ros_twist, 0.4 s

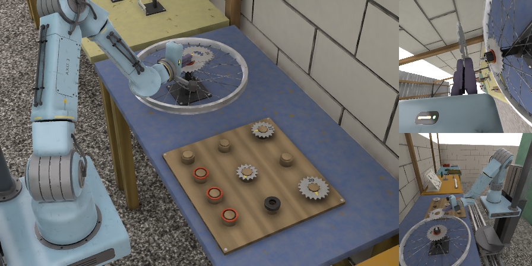R 557 332 1009, 90 42 -13, -13 -3 -99, 1. Base. Camera -16 -909 1949, 33 66 -67, 89 -45 -1

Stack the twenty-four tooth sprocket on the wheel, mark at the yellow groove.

twist: {linear: {x: 0.014, y: 0.144, z: -0.023}, angular: {x: 0.07, y: -0.11, z: 0.37}}
gripper: {position: 0.000}
cmd_vel: {linear: {x: 0.000, y: 0.000}, angular: {z: 0.000}}
